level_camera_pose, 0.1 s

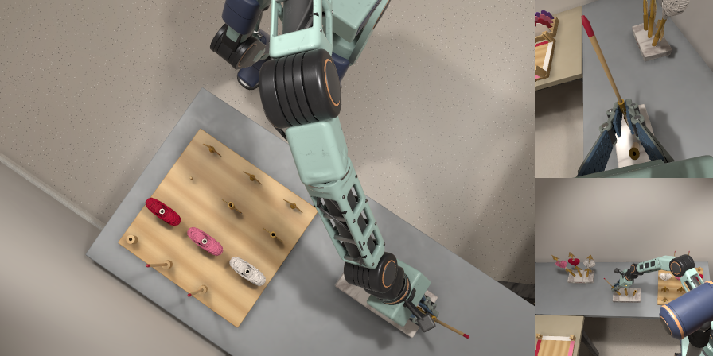R 311 1285 -116, 51 80 -33, -55 0 -83, 10. Base. Camera 2158, 0 99 12, 100 0 0
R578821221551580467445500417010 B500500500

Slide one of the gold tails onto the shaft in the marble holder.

R578821221550580467445500417042
